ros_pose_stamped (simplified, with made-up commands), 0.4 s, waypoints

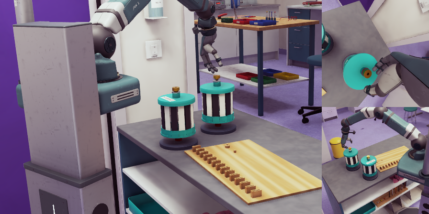R 710 32 267, 3 -56 -83, 35 78 -52, 47, tips 15 16 124, 21 77 125, 4 77 125. Base. Camera -900 -1119 628, 71 65 -25, 66 -75 -6
pose: {position: {x: 0.7103, y: 0.0320, z: 0.2667}, orientation: {x: 0.166, y: 0.941, z: -0.287, w: 0.066}}
gripper: {position: 0.0466}
thumb: {thumb_x: 0.0154, thumb_y: 0.0159, thumb_z: 0.1244}
index: {index_x: 0.0209, index_y: 0.0775, index_z: 0.1253}
middle: {middle_x: 0.0037, middle_y: 0.0775, middle_z: 0.1254}
base: {forward: 0.0000, left: 0.0000, turn_left: 0.000}

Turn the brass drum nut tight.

pose: {position: {x: 0.7114, y: 0.0277, z: 0.2687}, orientation: {x: -0.144, y: 0.937, z: -0.314, w: 0.061}}
thumb: {thumb_x: 0.0155, thumb_y: 0.0160, thumb_z: 0.1245}
base: {forward: 0.0003, left: 0.0000, turn_left: 0.000}
